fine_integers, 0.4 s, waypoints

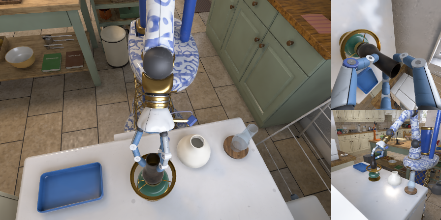R 603 -85 230, 69 -11 -72, 53 -59 60, 38, tips 0 -27 146, 23 13 146, -24 14 146. Base. Camera 767 -110 729, -54 13 -83, 15 99 6
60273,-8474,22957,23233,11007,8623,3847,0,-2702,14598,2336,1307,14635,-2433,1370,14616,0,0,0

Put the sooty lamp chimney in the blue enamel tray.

60273,-8474,24557,23228,11007,8622,2347,0,-2218,14419,1644,949,14364,-1661,969,14316,1,1,0
